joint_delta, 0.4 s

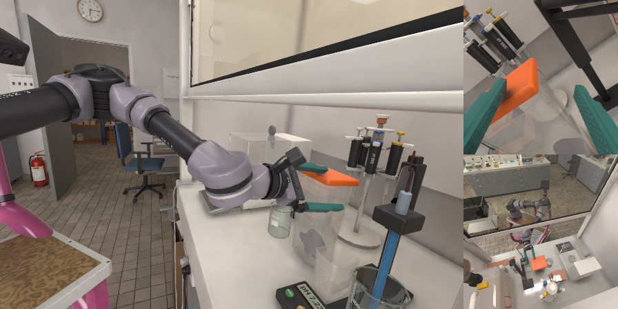R joints -105 73 -75 120 12 -64 -50, 683 459 233, 70 69 -17, 44 -61 -66, 80. Camera 656 -26 404, -39 89 -24, 91 42 6

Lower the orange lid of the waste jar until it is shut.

R502494506502474508502500
